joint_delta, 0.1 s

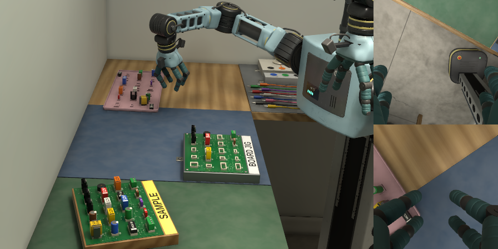R joints 125 68 -119 95 -79 109 84, 416 -411 106, -26 -14 -96, -50 86 1, 32, tips 19 -24 131, 19 24 131, -19 24 131, -19 -24 131. L joints 168 47 -146 73 -51 115 -80, 402 402 355, 0 0 -100, 0 -100 0, 112, tips 19 66 131, 19 -66 131, -19 -66 131, -19 66 131. Torso joints 632. Base. Camera 1200 1217 755, -42 -81 -40, -90 44 5

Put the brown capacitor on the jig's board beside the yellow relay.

R511558496468399513284500t500499500i500500500m500500501r500500500 B500500500
